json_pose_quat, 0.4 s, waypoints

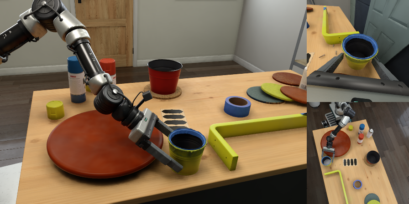R 594 -429 41, 65 -49 -59, -60 -80 0, 114. Camera 195 -1002 574, 41 79 -46, 89 -45 4
{"arm": {"position": [0.594, -0.429, 0.041], "rotation": [0.144, 0.846, -0.280, 0.431], "gripper": 0.114}}

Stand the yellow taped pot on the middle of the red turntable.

{"arm": {"position": [0.610, -0.440, 0.027]}}
